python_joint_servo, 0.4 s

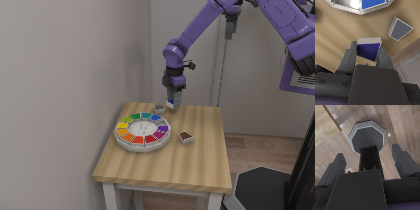R joints 141 31 71 116 102 98 -135, 355 -55 293, 0 0 -100, 0 -100 0, 94. L joints 141 1 0 104 10 -43 61, 500 248 82, 0 0 -100, 75 -66 0, 41. Torso joints 697. Camera 204 1088 606, 34 -78 -52, -92 -40 -1
right.servo_j([2.452, 0.542, 1.238, 2.027, 1.785, 1.717, -2.364])
right.gripper.move(0.094)
left.servo_j([2.467, 0.014, 0.006, 1.818, 0.169, -0.751, 1.066])
left.gripper.move(0.041)
torso.move(0.697)

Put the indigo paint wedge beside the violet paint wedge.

right.servo_j([2.453, 0.541, 1.239, 2.026, 1.786, 1.718, -2.365])
left.servo_j([2.443, 0.333, 0.074, 1.758, -0.239, -0.846, 0.306])
left.gripper.move(0.028)
